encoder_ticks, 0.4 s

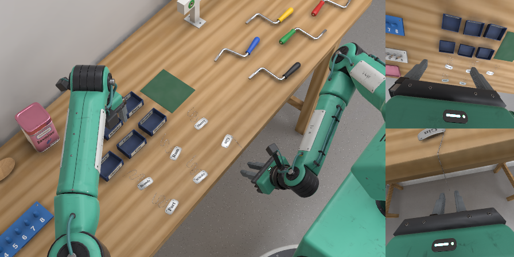R joints 53 38 -112 131 -10 -94 107, 410 -132 730, 76 -1 -65, -1 -100 1, 24. L joints 91 27 -82 79 -91 98 -128, 680 135 1003, 0 0 -100, 0 -100 0, 110. Torso joints 593. Camera 116 483 2043, 33 -40 -85, -78 -63 0
2646,2482,772,3536,1930,973,3264,24,3078,2352,1119,2949,1010,3168,596,110,593

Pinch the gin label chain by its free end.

2641,2482,767,3530,1914,974,3267,24,3078,2352,1119,2949,1009,3168,596,110,593
